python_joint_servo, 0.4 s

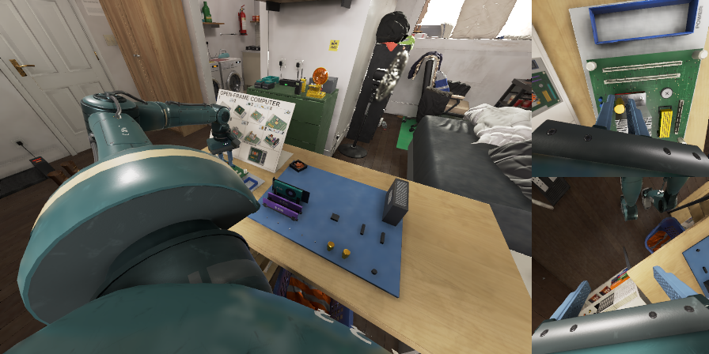R joints 113 67 -81 123 -65 109 -119, 329 -268 295, 1 1 -100, 0 100 1, 110. L joints 68 103 -86 81 97 -74 67, 265 664 65, 0 0 -100, -100 2 0, 22. Torso joints 380. Base. Head 57 40. Camera 76 71 498, 42 64 -64, 84 -54 0
right.servo_j([1.978, 1.168, -1.411, 2.147, -1.130, 1.906, -2.071])
right.gripper.move(0.110)
left.servo_j([1.182, 1.789, -1.494, 1.418, 1.698, -1.289, 1.170])
left.gripper.move(0.022)
torso.move(0.380)
base.move(0.000, 0.000, 0.000)
head.move(0.997, 0.698)

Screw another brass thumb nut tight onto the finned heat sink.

right.servo_j([1.979, 1.168, -1.411, 2.146, -1.129, 1.907, -2.070])
left.servo_j([1.266, 1.830, -1.437, 1.514, 1.653, -1.417, 1.239])
left.gripper.move(0.028)
